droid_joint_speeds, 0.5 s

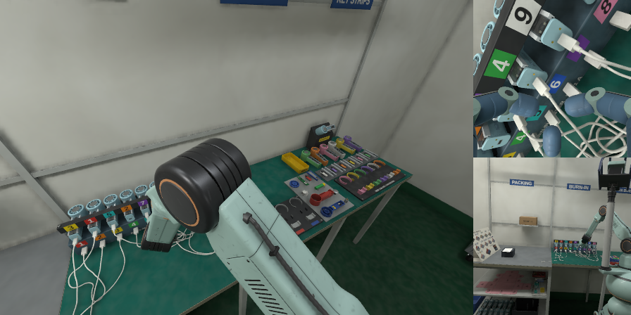R joints -28 37 109 52 -35 147, 592 217 107, 79 -4 -61, -61 -1 -79, 28, tips 0 -22 132, 19 11 133, -19 11 133. Torso joints 266. Base. Camera 51 169 731, 71 -38 -59, -47 -88 0

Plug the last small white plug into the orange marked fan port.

[-0.15, -0.11, -0.05, -0.01, 0.35, -0.28, 0.80, 0.000, 0.000, 0.000, 0.000, 0.000, 0.000, 0.000, 0.000, 0.000, 0.000, 0.000, 0.000, 0.000]
